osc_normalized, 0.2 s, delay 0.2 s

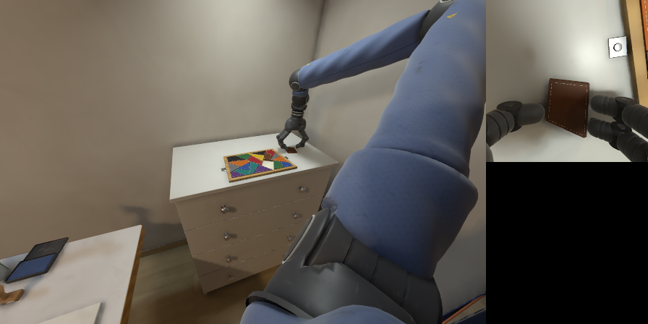R 415 -887 19, 1 1 -100, 70 72 2, 50, tips 0 -37 161, 15 36 162, -15 35 162. Base. Head -51 32. Camera 109 -79 434, 54 -66 -53, -78 -63 0

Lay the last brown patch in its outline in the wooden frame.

[-0.002, 0.002, -0.010, 0.000, 0.000, 0.000, 0.33, 0.000, 0.000, 0.000, 0.000, 0.000, 0.000, 0.000, 0.000, 0.000, 0.000, 0.000, 0.000, 0.000, 0.000]
